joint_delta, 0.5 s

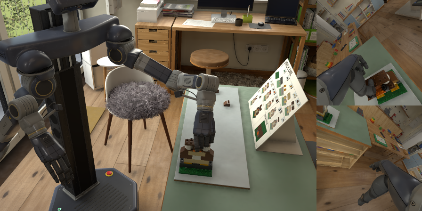R joints 99 47 -62 135 60 -100 11, 334 -329 895, 0 0 -100, 100 1 0, 96, tips 15 -12 123, 21 106 124, 4 106 125, -13 107 122, -28 104 102. L joints 20 69 -50 64 70 -79 -29, 617 74 891, 0 -1 -100, -52 85 -1, 21, tips 16 -21 106, 17 -73 108, 7 -43 74, -10 -41 66, -21 -39 60. Torso joints 472. Base. Camera 1083 -692 1601, -56 65 -51, 76 65 0

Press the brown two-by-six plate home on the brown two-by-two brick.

R493502498494495502503500 L503480480488499530484501t501500501i500501500m500500499r500500500l500500500 B500500500
